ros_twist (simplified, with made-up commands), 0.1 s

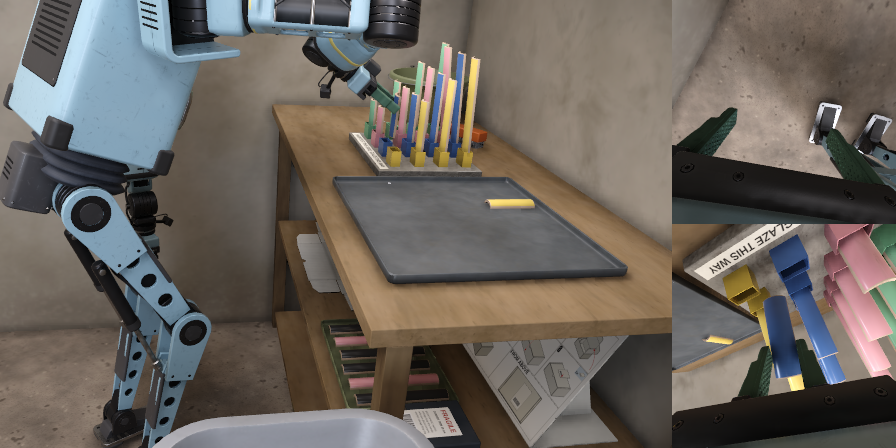R 515 -269 976, 71 -39 -59, 57 81 15, 31. L 143 322 378, 1 0 -100, 1 -100 0, 110. Base. Camera -475 -1332 1287, 58 72 -39, 80 -60 7

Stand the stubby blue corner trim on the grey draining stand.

right_twist: {linear: {x: 0.077, y: 0.103, z: -0.039}, angular: {x: -0.35, y: 0.15, z: 0.39}}
right_gripper: {position: 0.001}
left_twist: {linear: {x: 0.000, y: 0.000, z: 0.000}, angular: {x: 0.00, y: 0.00, z: 0.00}}
left_gripper: {position: 0.110}
cmd_vel: {linear: {x: 0.000, y: 0.000}, angular: {z: 0.00}}
